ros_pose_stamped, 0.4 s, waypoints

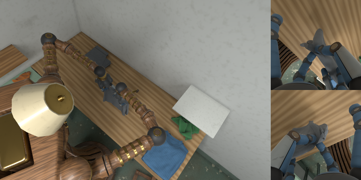R 534 208 1143, 15 7 -99, -79 -59 -17, 3, tips 0 -11 174, 115 0 177, 0 11 172, -116 0 177. L 447 394 1144, 16 8 -98, 79 59 17, 1, tips 0 9 175, 115 0 177, -1 -12 173, -116 0 177. Base. Camera 251 -399 2520, 25 42 -87, 90 -42 6
right_pose: {position: {x: 0.5339, y: 0.2076, z: 1.1429}, orientation: {x: -0.890, y: 0.447, z: -0.054, w: 0.066}}
right_gripper: {position: 0.0029}
right_thumb: {thumb_x: 0.0000, thumb_y: -0.0112, thumb_z: 0.1736}
right_index: {index_x: 0.1154, index_y: 0.0001, index_z: 0.1770}
right_middle: {middle_x: 0.0005, middle_y: 0.0113, middle_z: 0.1722}
right_ring: {ring_x: -0.1157, ring_y: 0.0000, ring_z: 0.1767}
left_pose: {position: {x: 0.4471, y: 0.3941, z: 1.1437}, orientation: {x: 0.446, y: 0.891, z: 0.069, w: 0.053}}
left_gripper: {position: 0.0010}
left_thumb: {thumb_x: 0.0000, thumb_y: 0.0088, thumb_z: 0.1750}
left_index: {index_x: 0.1154, index_y: 0.0000, index_z: 0.1773}
left_middle: {middle_x: -0.0014, middle_y: -0.0118, middle_z: 0.1729}
left_ring: {ring_x: -0.1161, ring_y: -0.0001, ring_z: 0.1767}
base: {forward: 0.0000, left: 0.0000, turn_left: 0.000}

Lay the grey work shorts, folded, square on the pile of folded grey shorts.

right_pose: {position: {x: 0.6069, y: 0.1760, z: 1.1438}, orientation: {x: -0.821, y: 0.551, z: -0.110, w: 0.104}}
right_gripper: {position: 0.0000}
right_thumb: {thumb_x: 0.0000, thumb_y: 0.0076, thumb_z: 0.1602}
right_index: {index_x: 0.1159, index_y: 0.0001, index_z: 0.1769}
right_middle: {middle_x: 0.0002, middle_y: -0.0153, middle_z: 0.1518}
right_ring: {ring_x: -0.1153, ring_y: 0.0000, ring_z: 0.1769}
left_pose: {position: {x: 0.5705, y: 0.3816, z: 1.1445}, orientation: {x: 0.552, y: 0.821, z: 0.101, w: 0.108}}
left_gripper: {position: 0.0000}
left_thumb: {thumb_x: 0.0000, thumb_y: -0.0127, thumb_z: 0.1591}
left_index: {index_x: 0.1159, index_y: 0.0000, index_z: 0.1768}
left_middle: {middle_x: 0.0004, middle_y: 0.0167, middle_z: 0.1512}
left_ring: {ring_x: -0.1157, ring_y: -0.0001, ring_z: 0.1768}
